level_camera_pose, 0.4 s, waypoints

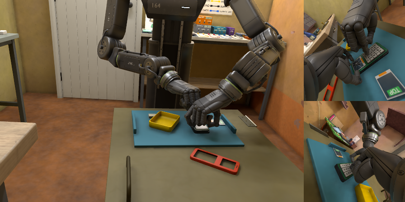R 146 298 638, 26 86 -44, 63 -50 -60, 0, tips 18 37 68, 15 40 105, 5 36 63, -9 34 56, -19 33 50. L 158 313 588, -2 100 0, 99 2 14, 20, tips 13 -17 91, 14 -62 91, 5 -37 62, -8 -34 55, -18 -33 50. Base. Camera 331, 2 38 92, 100 -6 0
R537575409526586456563450440000t500500500i500500500m500500500r500500500l500500500 L539578397498600500599502514020t500500500i500500500m500500500r500500500l500500500 B500500500

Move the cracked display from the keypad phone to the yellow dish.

R537576410i500499500 L539579397498600500599502514020t500499499
